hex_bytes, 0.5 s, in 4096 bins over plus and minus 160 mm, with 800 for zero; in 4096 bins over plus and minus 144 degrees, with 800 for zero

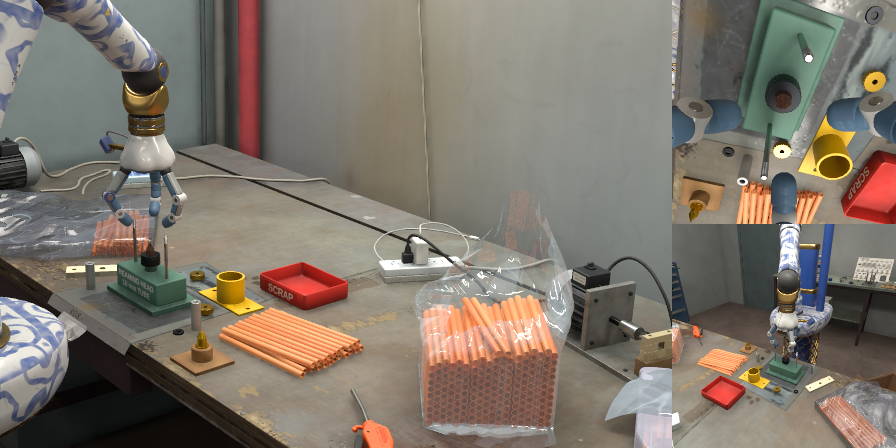R -298 576 1722, 0 100 0, 88 0 47, 58, tips 0 -37 139, 32 19 138, -32 19 138. Base. Camera 718, 1 32 95, 100 -2 0

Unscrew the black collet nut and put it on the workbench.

8047FF95C800800800ACF80084B7B77A87C97B08527D17B0800800800
